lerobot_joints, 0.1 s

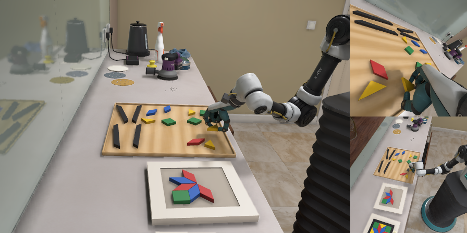R joints 1 15 114 -23 -106 71, 357 -394 33, 0 0 -100, 20 -98 0, 15, tips 17 26 106, 17 67 108, 6 44 69, -10 41 61, -21 40 55. Torso joints 447. Base. Camera 1147 436 548, -54 -75 -38, -82 57 6
{"j1.pos": 0.7, "j2.pos": 14.6, "j3.pos": 113.5, "j4.pos": -22.8, "j5.pos": -105.6, "j6.pos": 71.2, "grip.pos": 15, "thumb_x.pos": 16.9, "thumb_y.pos": 25.6, "thumb_z.pos": 106.2, "index_x.pos": 17.2, "index_y.pos": 66.8, "index_z.pos": 107.8, "middle_x.pos": 6.3, "middle_y.pos": 43.7, "middle_z.pos": 68.7, "ring_x.pos": -9.7, "ring_y.pos": 40.9, "ring_z.pos": 61.2, "little_x.pos": -21.3, "little_y.pos": 40.4, "little_z.pos": 55.3, "t1.pos": 446.9, "forward.pos": 0.0, "left.pos": 0.0, "turn_left.pos": 0.0}

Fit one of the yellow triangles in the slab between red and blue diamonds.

{"j1.pos": 7.2, "j2.pos": 9.3, "j3.pos": 110.8, "j4.pos": -27.1, "j5.pos": -104.4, "j6.pos": 62.5, "grip.pos": 13, "thumb_x.pos": 16.8, "thumb_y.pos": 26.7, "thumb_z.pos": 105.5, "index_x.pos": 17.3, "index_y.pos": 64.2, "index_z.pos": 106.9, "middle_x.pos": 6.3, "middle_y.pos": 43.7, "middle_z.pos": 68.6, "ring_x.pos": -9.8, "ring_y.pos": 41.0, "ring_z.pos": 61.2, "little_x.pos": -20.9, "little_y.pos": 40.4, "little_z.pos": 55.3, "t1.pos": 446.9, "forward.pos": 0.1, "left.pos": 0.3, "turn_left.pos": 0.0}
